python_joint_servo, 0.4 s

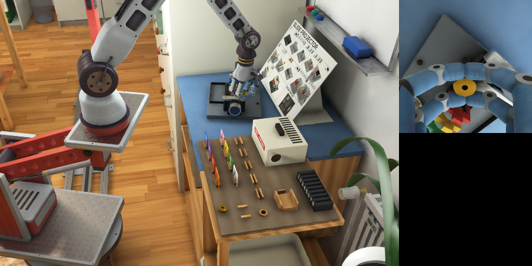R joints -28 35 107 0 37 161, 758 252 89, 1 1 -100, -69 -73 -1, 0, tips 18 -6 131, 18 5 130, -18 6 131, -18 -6 131. Torso joints 412. Base. Camera 821 -1081 924, -14 78 -61, 99 17 -1
arm.servo_j([-0.484, 0.615, 1.876, 0.005, 0.644, 2.808])
arm.gripper.move(0.000)
arm.move_thumb(0.018, -0.006, 0.131)
arm.move_index(0.018, 0.005, 0.130)
arm.move_middle(-0.018, 0.006, 0.131)
arm.move_ring(-0.018, -0.006, 0.131)
torso.move(0.412)
base.move(0.000, 0.000, 0.000)

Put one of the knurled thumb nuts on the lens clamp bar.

arm.servo_j([-0.483, 0.614, 1.877, 0.010, 0.640, 1.898])
arm.gripper.move(0.011)
arm.move_thumb(0.019, -0.013, 0.130)
arm.move_index(0.018, 0.013, 0.130)
arm.move_middle(-0.018, 0.014, 0.131)
arm.move_ring(-0.018, -0.013, 0.131)
